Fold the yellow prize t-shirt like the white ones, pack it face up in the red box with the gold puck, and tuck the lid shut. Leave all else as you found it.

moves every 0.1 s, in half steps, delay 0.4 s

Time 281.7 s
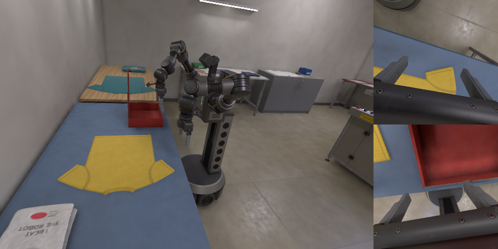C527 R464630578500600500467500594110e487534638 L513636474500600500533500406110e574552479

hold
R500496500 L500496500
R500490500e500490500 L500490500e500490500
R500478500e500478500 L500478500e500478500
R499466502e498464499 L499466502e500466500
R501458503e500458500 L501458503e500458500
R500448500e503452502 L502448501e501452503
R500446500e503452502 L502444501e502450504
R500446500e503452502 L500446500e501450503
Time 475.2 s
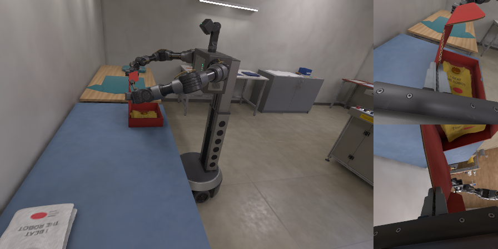C527 R394608634506534406600504508002e447565734 L420608547455534583588505546002e513556483

R512500496497536501500 L508500510502466501500
R513500494498536499500 L508500510502466501500
R513500494497536498500 L507500511502466501500
R511502493498534499500 L504500512502464501500
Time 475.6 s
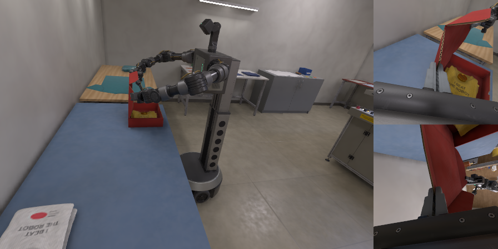C527 R397608634480533408598504481002e453568743 L422608548434533568572504569002e520556479

R510500492497534501500 L504500512502466501500
R510500492497532501500 L504500512503466499500
R510500492497534501500 L503500511502466501500
R509500489497534501500 L502500513502466501500e467522519
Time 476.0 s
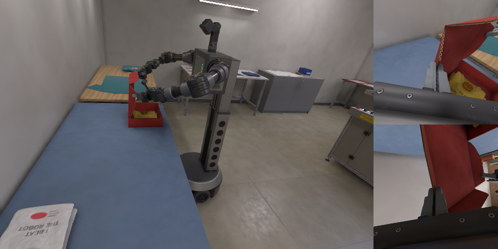C527 R400608633458532415590503457002e457571747 L424608550420532550554504584002e523558477

R509500489497534501500 L502500513502466501500e462526524
R507502488497534501500 L501500514502464501500e455532531
R506502490498534499500 L499500513502466501500
R505500489498530499500 L497500512502470501500
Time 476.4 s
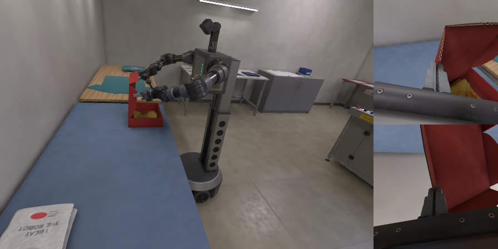C527 R402608632442531425579503439002e457575746 L425608552411531533535503594002e520562479

R504500490497524501500 L498500511502476501500
R502500492497518501500 L499498509502480501500
R503500495499512502500 L499500506502486501500
R502500497500506500500e494514482
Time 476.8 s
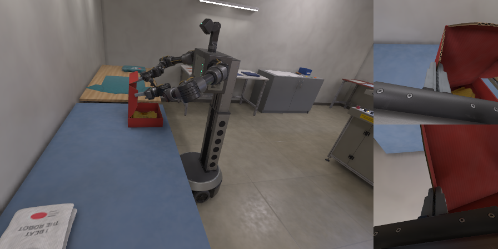C527 R404608630424531443560502420002e454582740 L425608555405531508509502600002e512568484

Re496504491
hold
hold
hold
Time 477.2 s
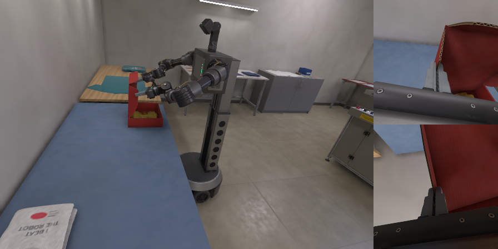C527 R404608629418531452551501414002e453589733 L426608556405531497497501600002e506578491

hold
R500500500499500502511 L500498500500498500511
hold
hold
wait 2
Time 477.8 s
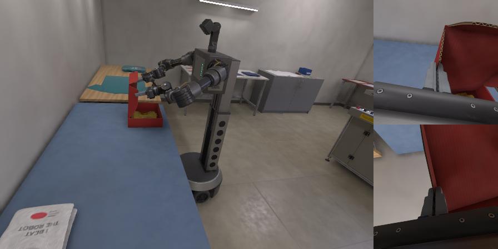C527 R404608629418531452550501414002e453589732 L426608556405531496497501600002e506579492

hold
R501498494500500500507 L500500504499502502507
R506498487 L501500510499506502500
R510500483500498500505 L501500514499510502505
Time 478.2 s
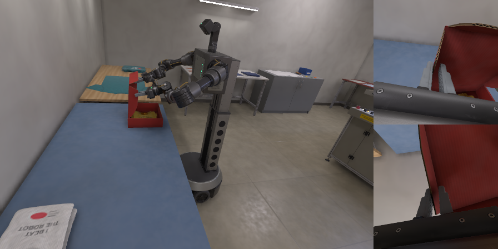C527 R404608629417530452550501414014e453590732 L425608556405531496496501600014e505579492

R512500484499494502500 L502500515499514502500
R513500487501488503503 L504500517500518500503
R512500488502480501500 L507500516498524499500
R512502491501476498500 L508502514498526499500
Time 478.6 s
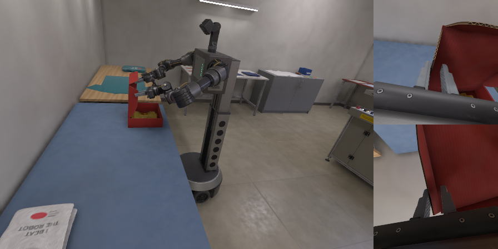C527 R405608628417530452550501414027e453590731 L425608557405530498498501600026e505579492

R513502494501472498500 L509502512499528497500
R515502495501472498503 L509502512499528497503
R512502496501472498500 L506502509499528497500
R511502497502472497500 L507502507501528498500
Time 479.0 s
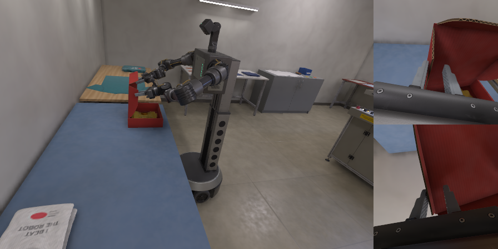C527 R407608626422529445558502419031e453589732 L426608560405530509511502599030e508574489

R511502497502472497500e504464524 L509502505501528498500e519470484
R510502499501472498500e504466521 L509502505499528497503
R510502499501472498500e506476520 L510502506499528497500
R512502500503472499503e507482519 L510502504499526497500
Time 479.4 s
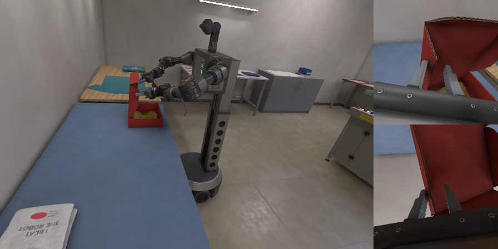C527 R409608625433530432571502430035e454583738 L428609562409531526528502596034e513567484

R512502500503472499500e507484516 L510502504500526500500
R511502502500474500500e504482512 L510502504500526500500
R511502502500474500500e504486509 L510502504500528500500
R511504502501472498500 L510502504499528497500
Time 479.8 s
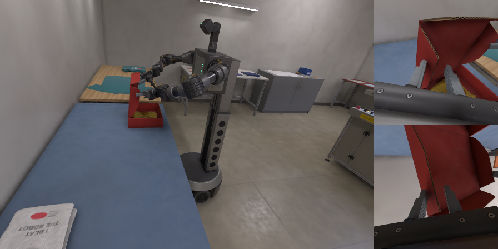C527 R411609625445532423582502442035e455577743 L429609562414532540543502590038e516562481

R510504504501472498500 L510502504499526497500
R510504504501472498500 L511502502498526499500
R510502504501474498500 L511502502500526500500
R511502505501474498500 L512504500500528500500
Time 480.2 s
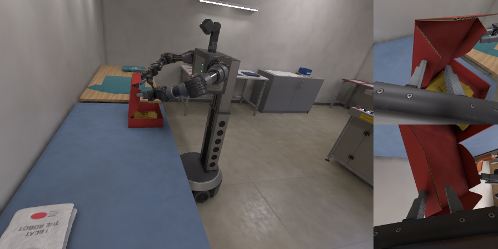C527 R413609626459532415590502457039e456574746 L431609563423533555558502581037e520559479

R511504505501474498500 L512504500499526497500
R511504505503472499500 L512506500499526497500
R511504505503472499500 L513506501499526497500
R513504506501474498500 L513506501499526497500
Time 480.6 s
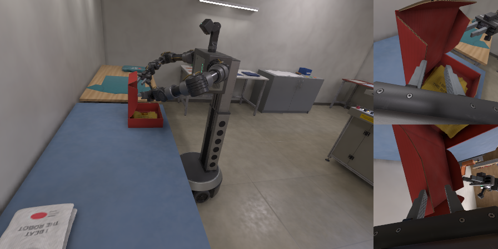C527 R415610627478534409597501476038e456572747 L434610563436534569573501568037e521557478

R515506507501474498500 L515508502498526499500
R516508508503474499500 L517510503497526498500
R516508508502474501500 L518510502497528498500
R516510508502474501500 L518510502497528498500
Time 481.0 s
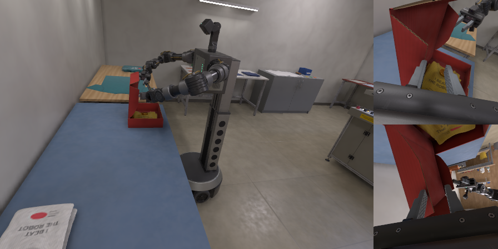C527 R418611628495535406600500495038e455570746 L437611563449535579584500554037e520556479

R518510509502474501500 L520512503497526498500
R524514510504474500500 L526518504497526498500
R532520513506474501500 L534524507494524499500
R535526512508480502500 L538528507492520498500
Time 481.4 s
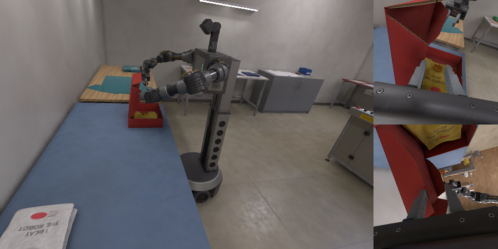C527 R421612630511536407599500512038e453568744 L440612563465536586593500538037e518555480

R538530511510486504500 L539530510492514498500e496502502
R534526509508492502500e499492502 L534528509492508498500e500508500
R525520509505496503500 L526524507493504500500e504504498
R516514505503498502500 L517514503
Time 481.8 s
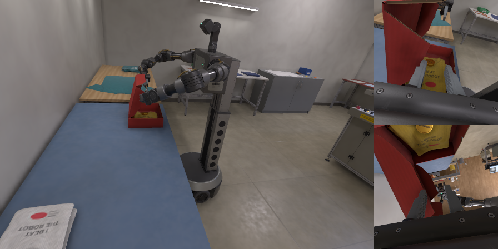C527 R426616633527539412596500529038e451567741 L445616563479539590597500522037e515554481

hold
L502502501498500499500
hold
hold
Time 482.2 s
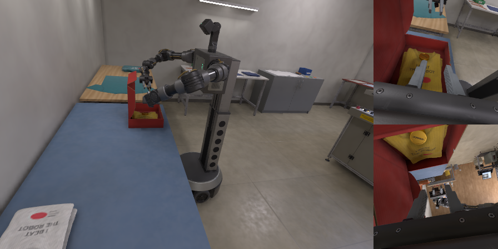C527 R432620634530543415594500533038e451565741 L452621565485543589599500517037e515555481

R500498500502502497500 L499498497500498496500
R499498502504504490503 L497496493502496489503
R496496502508508484500 L496496488502492482500
R493496503509510477505 L495496485503490476505
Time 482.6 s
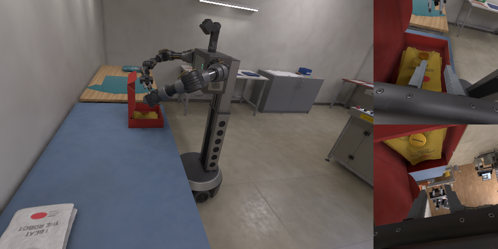C527 R432621634530544415594500534038e451565741 L452622565485544588599500517037e515554481

R491494504512514472500 L494494482504486470500
R490494505514516466500 L494492480505484465503
R489492507515516465500 L493492477504484463500
R486492508515516465504 L493490477505484461500
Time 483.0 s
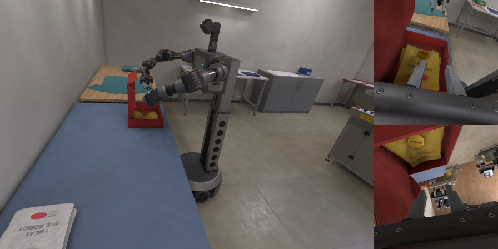C527 R432621635531544416595494531041e451565741 L452621564485544588598494519040e515554481

R484492507515518465500 L490490478505484461500
R486492508515518465503 L490490478504482463504
R485492509515518465500 L490492478503484462500
R484490511515516465503 L489490477504484460504
